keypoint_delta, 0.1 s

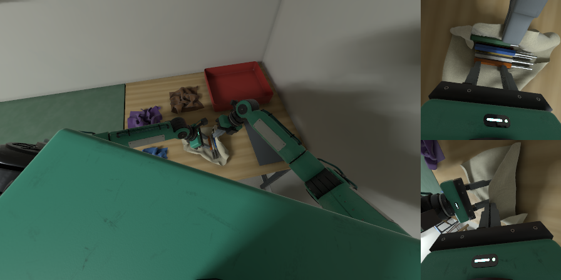R 28 685 388, -57 81 -11, 80 58 17, 2. L -19 762 389, 53 84 12, 21 0 -98, 45. Base. Head 18 62. Camera 780, 0 88 47, 100 0 0

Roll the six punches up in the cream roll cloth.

R493500499506505501499499500 L501500500500501500500501500 E499500
